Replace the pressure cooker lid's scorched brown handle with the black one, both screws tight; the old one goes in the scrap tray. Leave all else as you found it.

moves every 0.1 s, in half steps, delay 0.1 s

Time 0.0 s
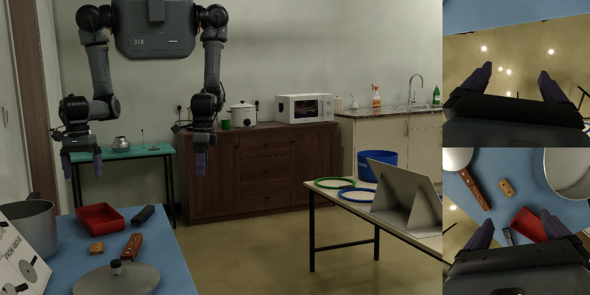C510 R389575554503600496402504518094e386526644 L481577568493600499505502600094e490524660

hold
B500500502
B499499508
B499498516
B498497524
B498497532
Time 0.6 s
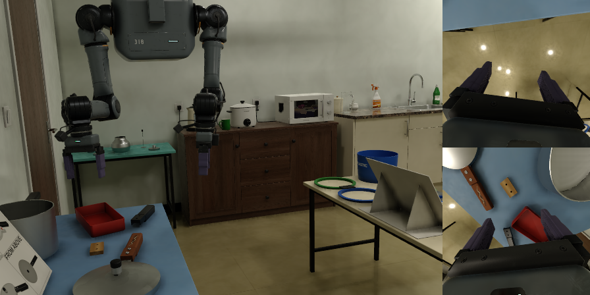C510 R393575553503600496401503515094e386526643 L484577570493600498502502600094e489524661

B498496540
B497495546
B496495552
B496494559
B496493564
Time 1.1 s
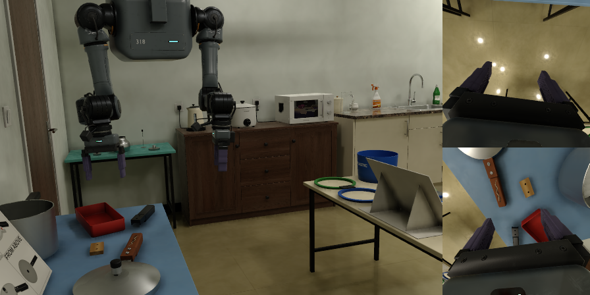C510 R411575548503600497400503498094e389526637 L498577581494600497485502599094e488524671

B496493569
B495492573
B495492576
B495492578
B495492580
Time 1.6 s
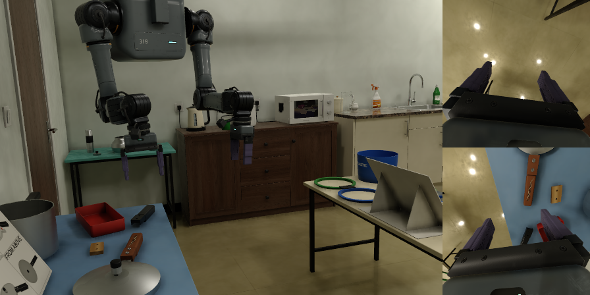C510 R442575548504600498405503470094e396526627 L517577603495600495458502591094e482524687

B495491581
B495491582
B495491581
B495492580
B495492577
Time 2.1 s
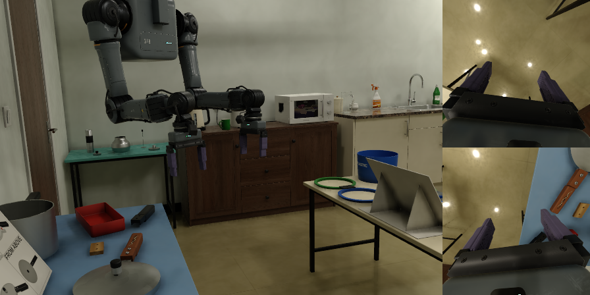C510 R475575558505600499418503442094e407526619 L529577633496600494432502574094e471524702

B495492574
B495492571
B495493567
B496494561
B497494555
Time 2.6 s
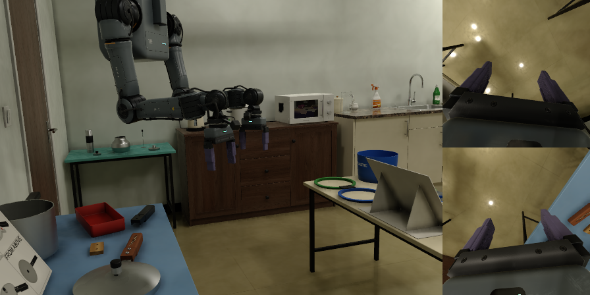C510 R500575574505600500437503422094e419526614 L532577662498600493415502553094e457524712

B497495549
B497496543
B497497536
B498498528
B498499519
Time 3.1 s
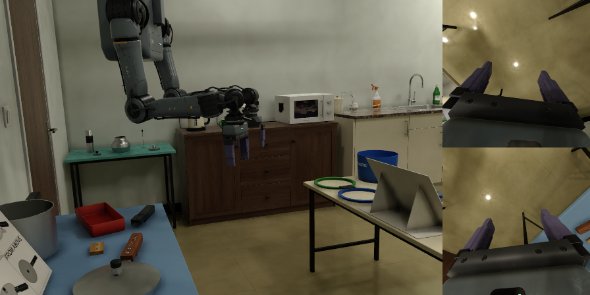C510 R513575588505600501451503413094e427526614 L530577679499600493407502538094e447524717

B499500512
hold
hold
hold
hold
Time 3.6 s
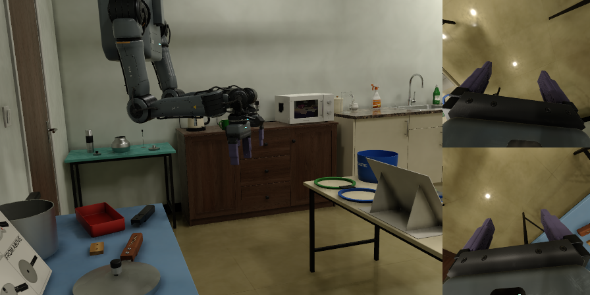C510 R515574591505600501453503412094e428526614 L529577683499600493406502535094e444524718

hold
R496494483499508496468 L500484492499504494466
R493484461498516491500 L502462484501510486500
R486472431496530485500 L503432470502518474500
R481462407495542478500 L506404458503524464500
R475458389494548476500 L504390451502526459500
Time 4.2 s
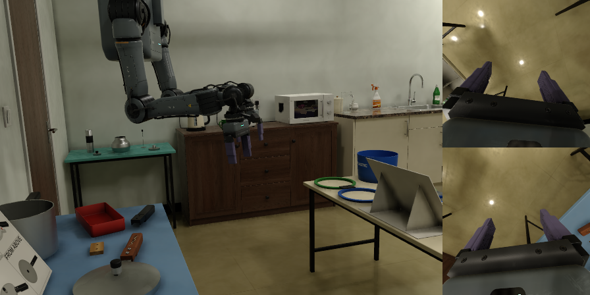C510 R514571582512599499443506418084e425526614 L530569679510599494410512542089e443525722

R474454385494550476500 L504384448502528457500
R475452381494550474500 L507380446503530455500
R475450381492550473500 L507378446503530455500
R473450380492552473500 L505378446502530457500
R472450378492552473500 L503378445502530457500
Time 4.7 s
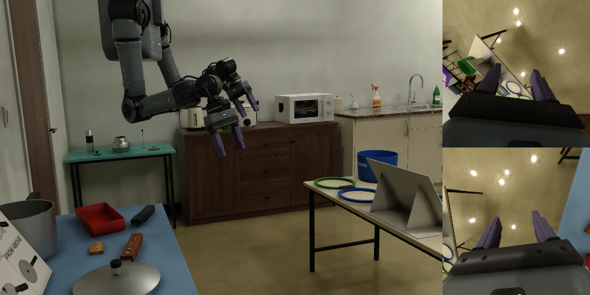C510 R507558551531594483414520452062e423526615 L530537665547587488436543564060e452522737

R472452380492552475500 L503378445502528457500
R472450380492552475500 L502384449502528459500
R470450377492552473500e509500463 L502406457502524466500
R470450379494550474500e510500459 L501434469502516476500
R469450381494550474500e500498442 L502464484499508487500
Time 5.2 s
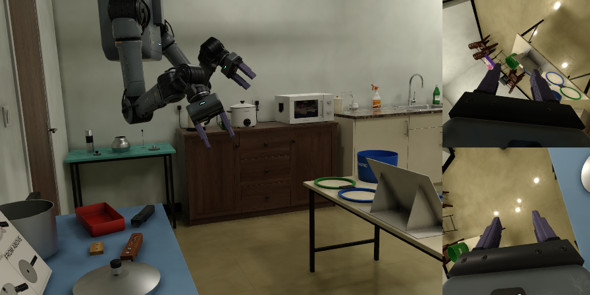C510 R498545517539583459409540495062e425527608 L531506651572564474475559577060e475509746

R466448377492552475500e492496430 L500488492499504496500
R463450382495552476500e495492427
R461448388501552478500e498486415
R454444394510554484500e503476402 L500500500
R446440400517556488500e508466389
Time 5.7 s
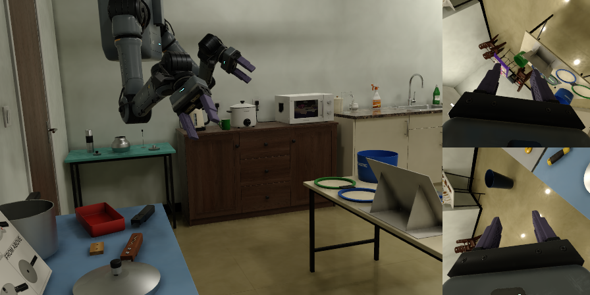C510 R488531485531573439428560535062e426525589 L531501649575560471482560578060e478507746

R444438408525556490500
R441438412529556491500
R439434411529556491500
R441436414531556491500
R443436414531556491500
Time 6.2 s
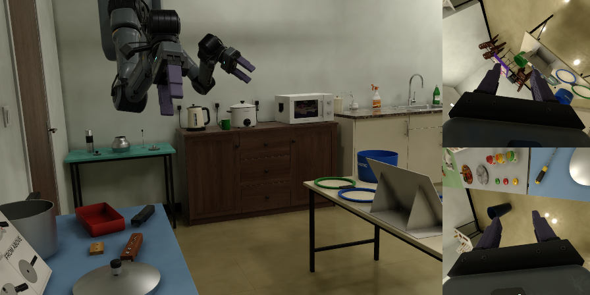C510 R471512457506586449470550581062e431505551 L531501649575560471482560578060e478507746

R444436416529554491500
R449440424527550492500
R456448434522544493500
R470466456515530496500
R483484477509516498500
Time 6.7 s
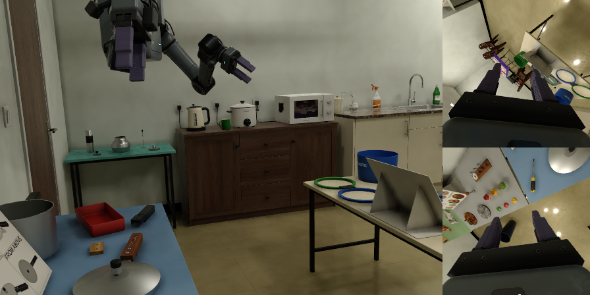C510 R458498437496596471513529595062e435480532 L531501649575560471482560578060e478507746

R494496492
hold
hold
hold
hold
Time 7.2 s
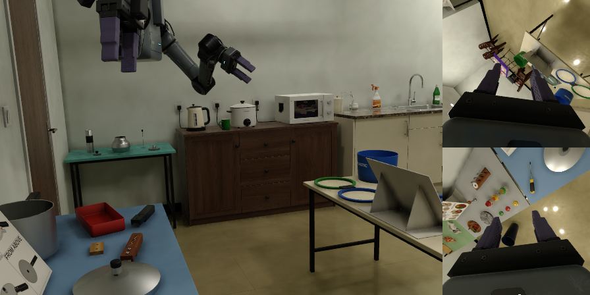C510 R455495434495597475520526594062e436473529 L531501649575560471481560578060e478507746

hold
R500504500 L500502500e495508497
R500510500 L500508500e495514497
R500516500e502514500 L500516500e499518498
R500522500e502520500 L500522500e500524500
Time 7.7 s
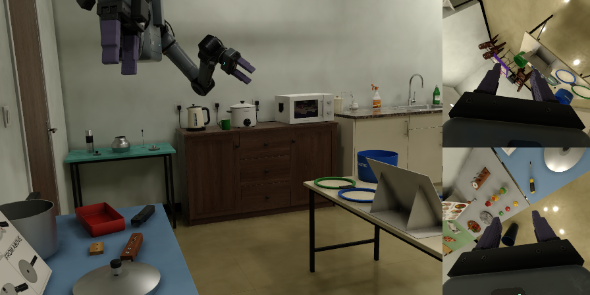C510 R455497434495597475520526594062e436474530 L531503649575560471481560578060e478508746

R500528500e500528500 L500528500e500530500
R500534500e500536500 L500534500e500536500
R500540500e500540500 L500540500e500540500
R500546500e500544500 L500544500e500540502
R500550500e501546502 L500550500e502536507
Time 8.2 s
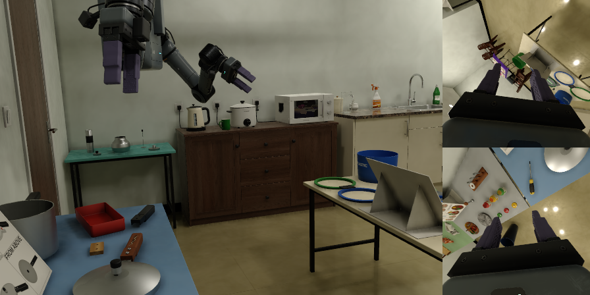C510 R455506434494597475520526595062e436482529 L531512649575560471481560578060e478517746

R500550500e501546502 L500550500e502536507
R500544500e500542500 L500544500e500540502
R500538500e500540500 L500538500e498542500
R500536500e500538500 L500538500e498542500
R500538500e500540500 L500540500e500540500
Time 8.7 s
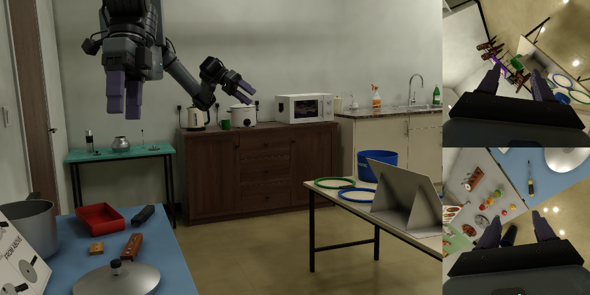C510 R455519434495597475520526595062e436494530 L531524649575560471481560578060e478527747

R500540500e500540500 L500542500e500540500
R500540500e500540500 L500540500e500540500
R500540500e500540500 L500540500e500540500
R500540500e500540500 L500538500e500540500
R500538500e500538500 L500538500e500540498
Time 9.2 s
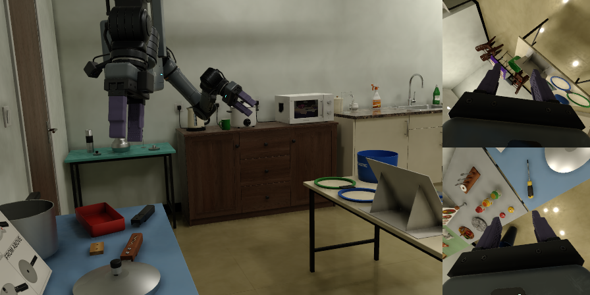C510 R455531434495597475520526594062e436508530 L531537649575560471481560578060e478541747

R500540500e500540500 L500540500e500540500
R500540500e500540500 L500542500e500540500
R500540500e500540500 L500540500e500540500
R500538500e500540500 L500538500e500540500
R500538500e500540500 L500538500e500542498
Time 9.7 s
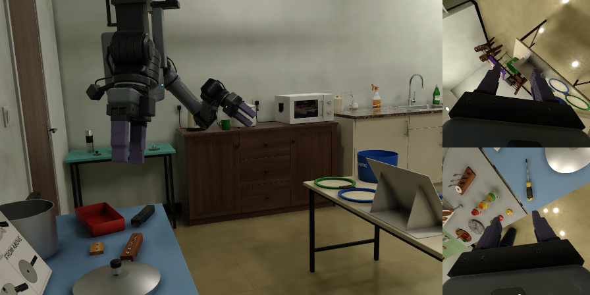C510 R455541434495597475520526594062e436516530 L531547649575560471481560578060e478549747

R500542500e500542500 L500542500e500542500
R500542500e500542500 L500542500e500542500
R500544500e500542500 L500544500e500540502
R500542500e500540500 L500542500e500540500
R500540500e500540500 L500538500e500540500
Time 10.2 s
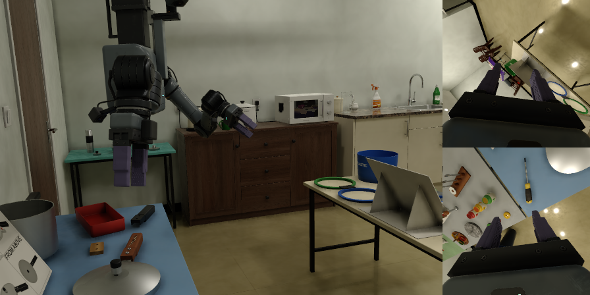C510 R455553434495597475520526595062e436528530 L531558649575560471481560578060e478561747

R500536500e500538500 L500536500e499542498
R500540500e500540500 L498542500e500540500
R500540500e500540500 L500542500e500540500
R500540500e500540500 L500538500e500540498
R500538500e500540500 L500538500e500540500
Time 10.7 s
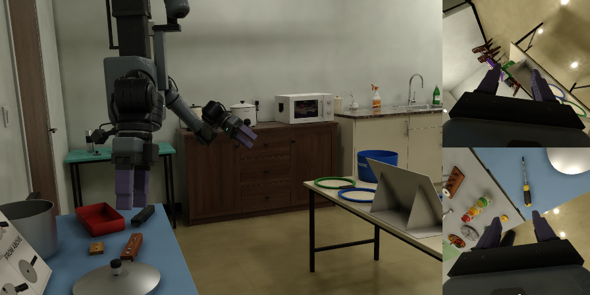C510 R455564434494597475520526595062e436539530 L531569649575560471482560578060e478572747

R500540500e500540500 L500540500e500540500
R500542500e500540500 L500540500e500540500
R500540500e500540500 L500540500e500540500
R500538500e500540500 L500540500e500540500
R500540500e500540500 L500540500e500540500
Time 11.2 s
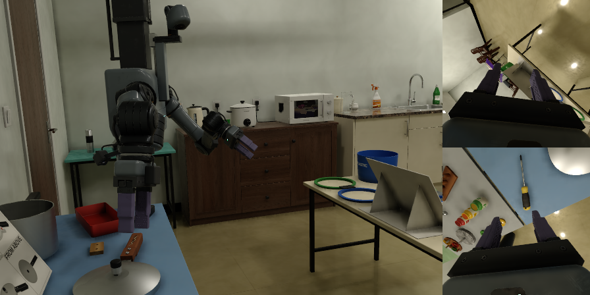C510 R455576434495597475520526595062e436552530 L531581649575560471481560578060e478585747

R500540500e500540500 L500540500e500540500
R500540500e500540500 L500538500e500542500
R500540500e500542500 L500540500e500542500
R500540500e500542500 L500542500e500542500
R500540500e500540500 L500542500e498542500
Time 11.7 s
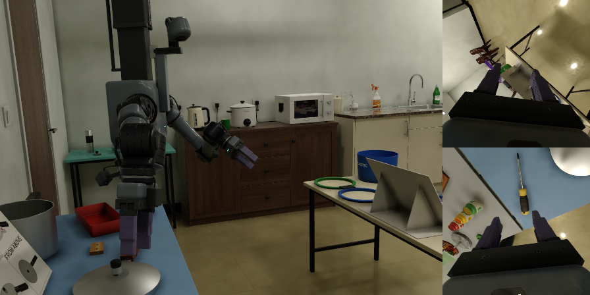C510 R455586434495597475520526594062e436561530 L531591649575560471482560578060e478594747

R500538500e500538500 L500536500e499542498
R500532500e500536498 L500530500e498544493
R500524500e500530498 L500524500e498538493
R500518500e500520500 L500518500e499524496
R500512500e500512500 L500512500e500512500
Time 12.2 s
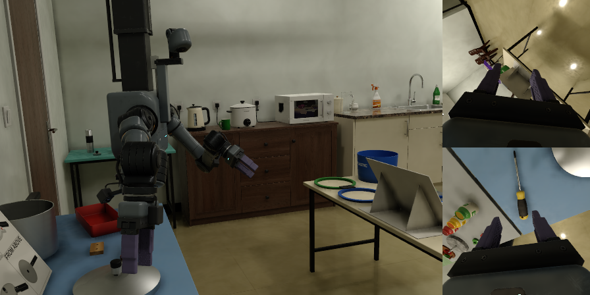C510 R455594434494597475520526594062e436572529 L531600649575560471481560578060e477607745

Le501504502
hold
hold
R500516498500500500492
R500536498
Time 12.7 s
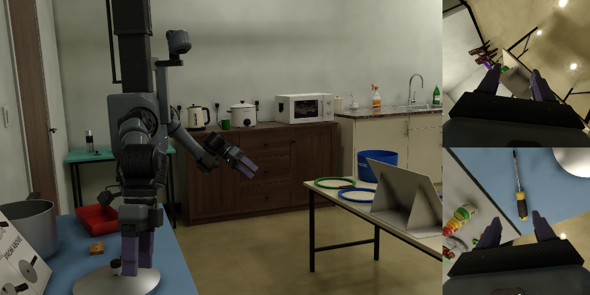C510 R455595434495597475520526594062e436573529 L531601649575560471481560578060e478608746

R499564498
R497582495
R499578496
R499560496
R500534498
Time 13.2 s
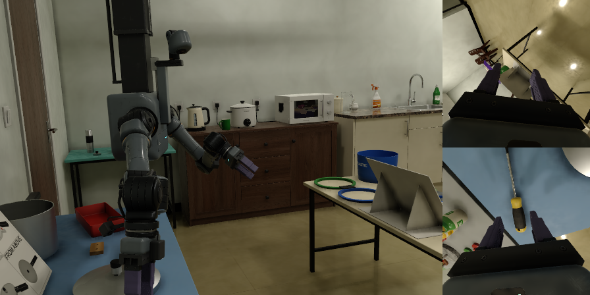C510 R455613433495597475520525595054e437578532 L531601649575560471481560578060e478608746

R500512498
R500502498
hold
hold
R499518496500498500488
R498536491
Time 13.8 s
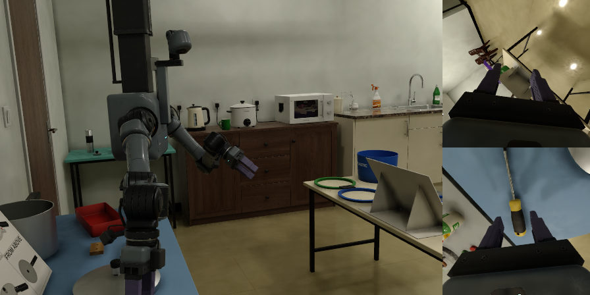C510 R455617433495597475520526594054e438579533 L531601649575560471481560578060e478607746

R498542491
R498536491
R498530491
R498526491
R498518493
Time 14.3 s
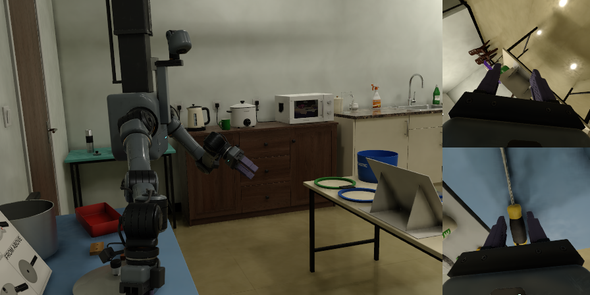C510 R454626431495597475519525595042e439578532 L531601649575560471481560578060e478607746

R499510498
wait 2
R500500500500500500460
R500500500500500500460
R500500500500500500460
hold
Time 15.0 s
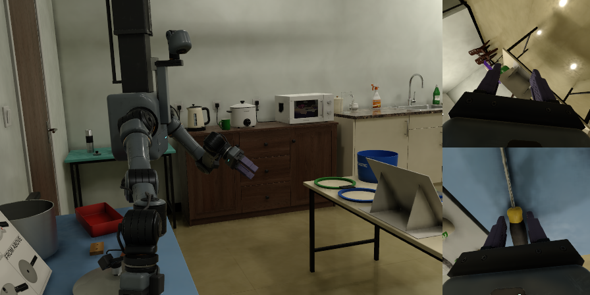C510 R454629430495597475519526595042e439577532 L531601649575560471481560578060e478607746

hold
R500500500500500500468
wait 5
L500498500
R500494500e502492500 L500492500e500492500
R500484500e502484500 L500484500e500482500
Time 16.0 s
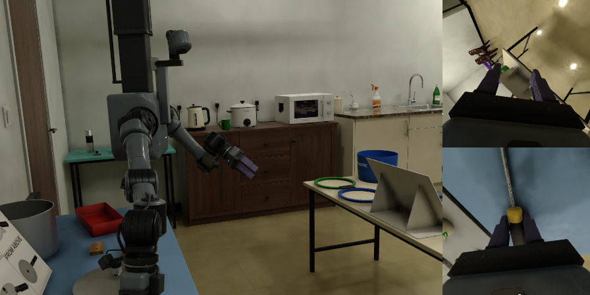C510 R454629430495597475519526595031e439577532 L531601649575560471481560578060e478608746

R500476498e502476500 L500478498e500474500
R500470498e502470500 L500472498e500468500
R500462500e500464500 L500462500e500464500
R500454500e500462500 L500456500e499462498
R500450500e500462500 L500450500e496464491
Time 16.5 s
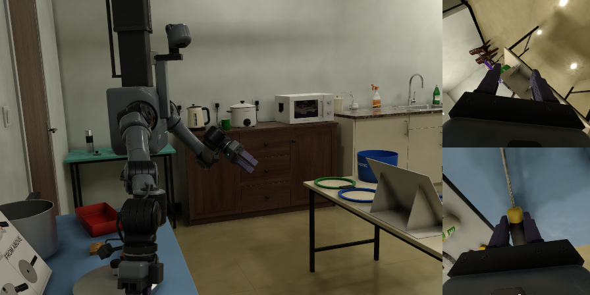C510 R454621430495597475519526595031e439570532 L531594649575560471482560578060e478601745

R500454500e500462500 L500456500e497464495
R500460498e500462500 L500462500e500460500
R500464500e500462500 L500464500e501460502
R500460500e502462500 L500462500e500460500
R500458500e502462500 L500462500e498462500
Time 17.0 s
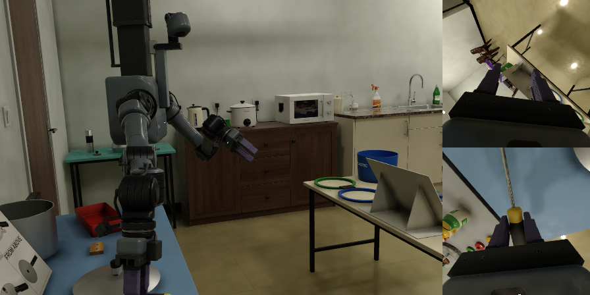C510 R454609430495597475519526595031e439559532 L531582649575560471481560578060e477590744

R500460498e500462500 L500462500e500462500
R500464498e500464500 L500464500e500462500
R500464500e500464502 L500464500e500462500
R500464500e501464502 L500464500e500460502
R500462500e502462500 L500462500e500460502
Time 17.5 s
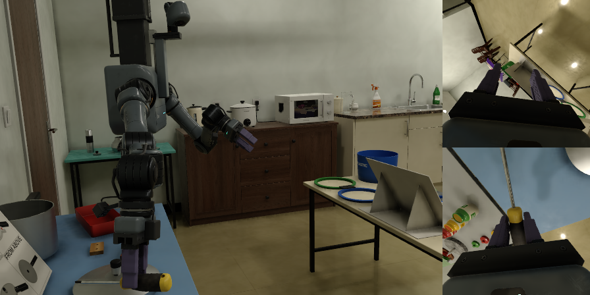C510 R454599430495597475519526595031e439548532 L531571649575560471481560578060e477580744

R500462500e502462500 L500462500e500462500
R500462500e500464500 L500462500e498462500
R500462500e500464502 L500462500e500462500
R500462500e500462500 L500462500e500462500
R500462500e502462500 L500464500e500462500
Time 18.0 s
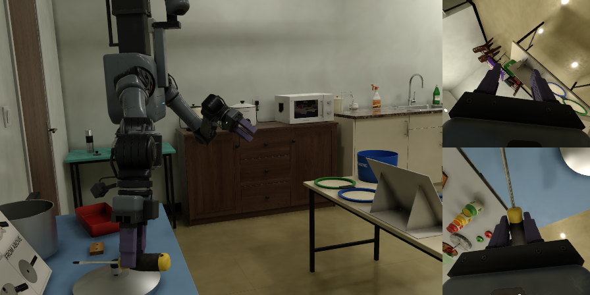C510 R454588430495597475519526595031e439538532 L531560649575560471481560578060e477569744

R500460500e500462500 L500462500e500462500
R500462500e500462500 L500462500e500462500
R500464500e500462500 L500464500e500460500
R500460498e500462500 L500462498e500460500
R500460500e500462500 L500462500e500462500
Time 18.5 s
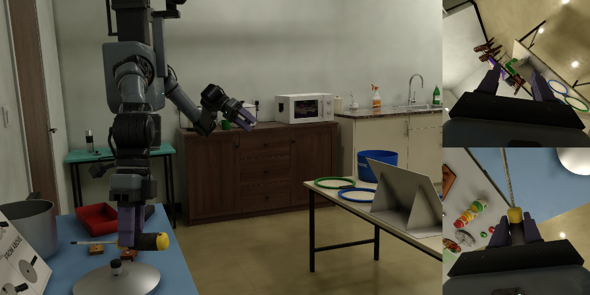C510 R454578430495597475519526595031e439527532 L531550649575560471481560578060e477559744

R500460500e500462500 L500460500e498462500
R500460500e500462500 L500460500e500460500
R500460500e500462500 L500460500e500460500
R500462500e502462500 L500462500e500460502
R500462500e502460500 L500462500e500460500
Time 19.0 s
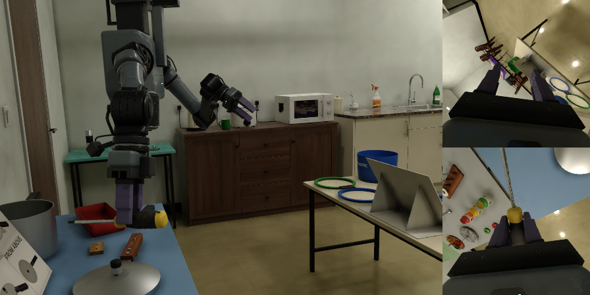C510 R454567430495597475519526595031e439517532 L531539649575560471481560578060e477548744

R500462500e500462500 L500462500e500460500
R500460498e500462500 L500462500e500460500
R500460498e500462500 L500462500e500462500
R500462500e500464500 L500464500e500462500
R500466500e501464502 L500466498e500460502
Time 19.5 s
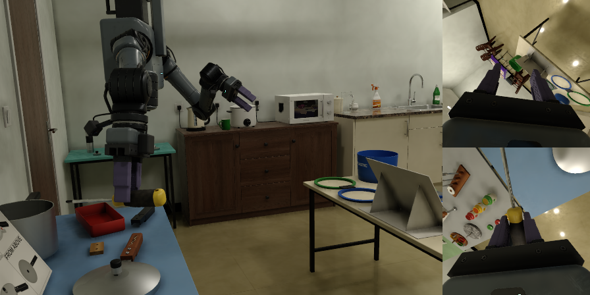C510 R454556430495597475519526595031e439506532 L531529649575560471481560578060e477537745

R500472500e501462502 L500472500e502456509
R500480500e502472500 L500480500e502466509
R500490500e502486500 L500488500e500484502
R500496500e502498500 Le497496497
hold
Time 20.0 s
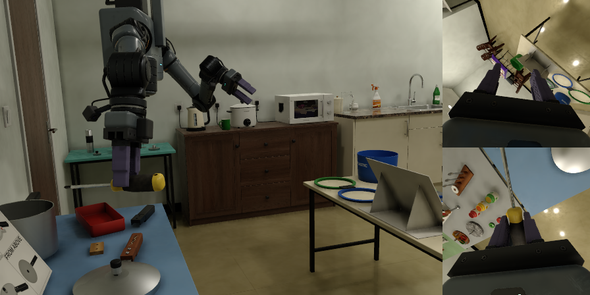C510 R454550430495597475519526595031e439498532 L531522649575560471481560578060e478528746

hold
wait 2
R502498500
R506496499
R513496499498498500500
R519494498498496500500
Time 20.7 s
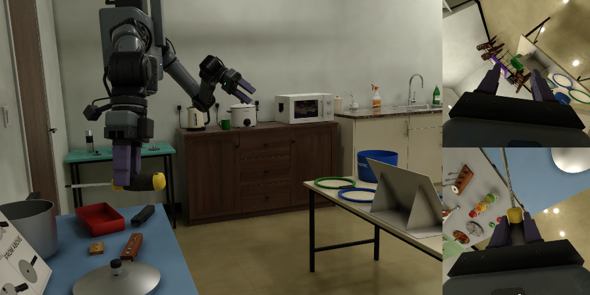C510 R455550430495597475519526595031e439497532 L531522649575560471481560578060e478528746

R522494501499494498500
R527490500497492497500
R533492500497492497500e503506503
R539490501499492498500e502500500
R538488503499490498500e506502501
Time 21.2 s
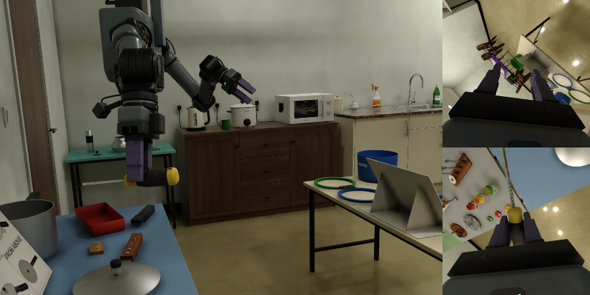C510 R462548430498596472514528595031e441498533 L531522649575560471481560578060e478528746

R540488504497490497500e507504504
R542490506497490497500e505506505
R539488507497490497500e503506503
R535488507497490495500e503504503
R534488506497490495500e501502502
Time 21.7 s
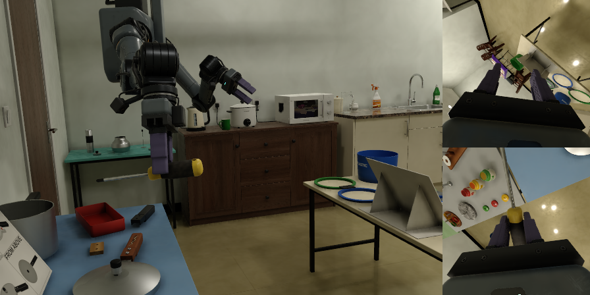C510 R473545431503595470506530595031e442499533 L531522649575560471481560578060e478528746

R531488508497490497500
R529490509499492498500e498500500
R527490509499492496500e493494494
R523490508497492495500e494492492
R523488508497492495500e493490494
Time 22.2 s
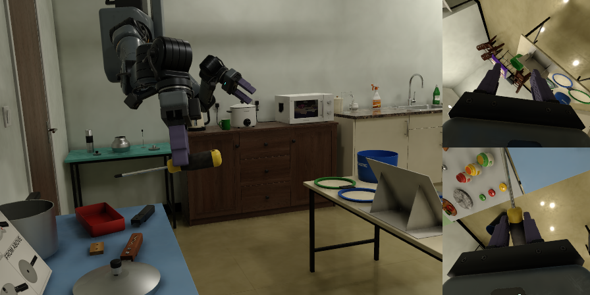C510 R481542433508594468499532595031e442499533 L531522649575560471481560578060e478529745

R522490510499492496500e494484490
R522490510499492496500e493480488
R520486509497492495500e491476487
R522484511497492495500e487468485
R524480510496490493500e484462482
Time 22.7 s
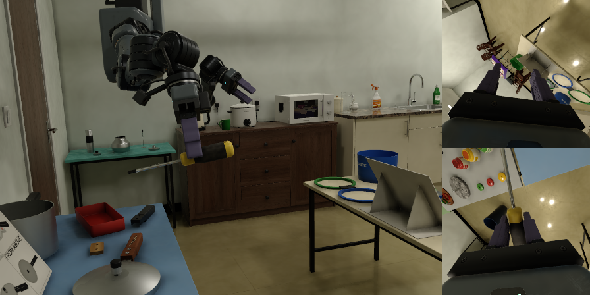C510 R488539436514593466493535593031e440495531 L531522649575560471481560578060e478529746

R523476506494488490500e482454479
R518474500497486489500e482446479
R514474493497486489500e486448482
R518472486495486488500e495452486
R523474483495486488500e508456492
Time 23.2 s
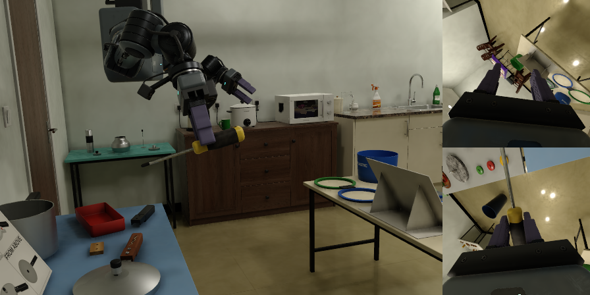C510 R493533437526590464486541590031e436483526 L531522649575560471481560578060e478528746

R525478483496486491500e515464496
R528484488496484493500e519472498
R532488495496484493500e520476501
R534490502498482493500e524478504
R537494507498480493500e526476504
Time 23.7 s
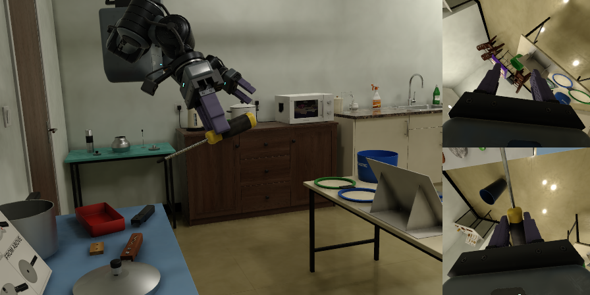C510 R501528434538585465477546586031e440474525 L531522649575560471481560578060e478529745

R541502516498478491500e524478504
R545506525498476491500e525478506
R550514541498470491500e531476508 L500500500
R553520554498466491500e531484508
R543520552498472491500e521506507
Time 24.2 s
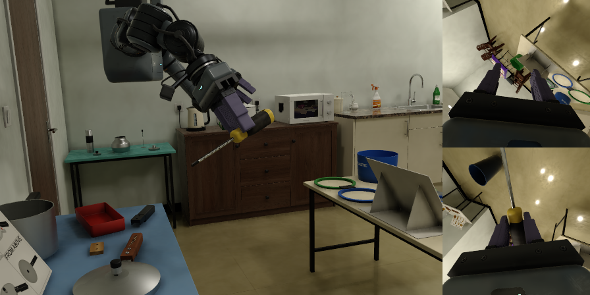C510 R513529440552581474461550578031e447468526 L531522649575560471481560578060e477529745

R528516538499480494500e501522502
R516512527501486496500e484530496
R512510528500488498500e475532494 Le500502500
R515514530500488498500e471530493
R518516535501488496500e469524492
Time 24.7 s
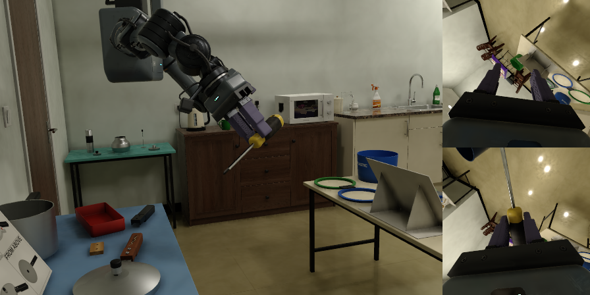C510 R520534450560578484450553569031e447473527 L531522649575560471481560578060e477529745

R518516537501486496500e469520492
R519518542501484496500e471518493
R520520544501484496500e470514495
R521520550501484496500e468512494
R523524557501482496500e472514497
